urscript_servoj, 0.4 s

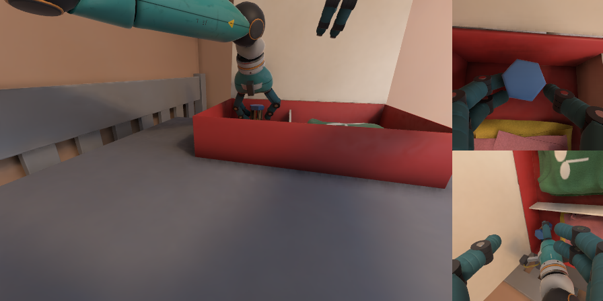R joints 118 60 -67 99 -109 83 79, 637 -118 1057, 60 5 -80, -78 23 -58, 61, tips 0 -40 145, 12 39 146, -12 38 146. L joints 106 27 -72 52 -115 58 -46, 752 1 849, 53 -15 -83, -18 -98 6, 40, tips 0 27 145, 12 -29 146, -12 -30 146. Torso joints 401. Base. Head 8 22. Camera 190 13 965, 92 13 -37, 14 -99 0
servoj([2.0512, 1.0453, -1.1627, 1.7226, -1.8954, 1.4520, 1.3715]) # right
rq_move(131) # right
set_thumb([0.000, -0.040, 0.145]) # right
set_index([0.012, 0.039, 0.146]) # right
set_middle([-0.012, 0.038, 0.146]) # right
servoj([1.8454, 0.4716, -1.2651, 0.9020, -2.0073, 1.0175, -0.8066]) # left
rq_move(175) # left
set_thumb([0.000, 0.027, 0.145]) # left
set_index([0.012, -0.029, 0.146]) # left
set_middle([-0.012, -0.030, 0.146]) # left
set_torso([0.401])
set_base([0.000, 0.000, 0.0000])
set_head([0.1380, 0.3838])

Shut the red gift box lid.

rq_move(130) # right
set_thumb([0.000, -0.040, 0.146]) # right
set_middle([-0.012, 0.039, 0.146]) # right
rq_move(155) # left
set_thumb([0.000, 0.034, 0.145]) # left
set_index([0.012, -0.033, 0.146]) # left
set_middle([-0.012, -0.033, 0.146]) # left
